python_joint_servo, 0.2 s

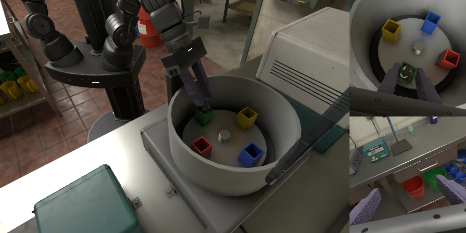R joints 31 -32 -22 146 50 63 64, 346 -267 1079, 72 57 -40, 57 -81 -12, 110. L joints -48 -11 -67 101 -57 56 58, 450 576 1094, 28 47 -84, 87 -50 1, 33. Torso joints 539. Camera 838 570 1445, -65 -13 -75, -16 99 -3
right.servo_j([0.549, -0.552, -0.387, 2.551, 0.868, 1.103, 1.125])
right.gripper.move(0.110)
left.servo_j([-0.841, -0.185, -1.172, 1.766, -1.000, 0.976, 1.005])
left.gripper.move(0.033)
torso.move(0.539)

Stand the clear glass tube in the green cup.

left.gripper.move(0.036)
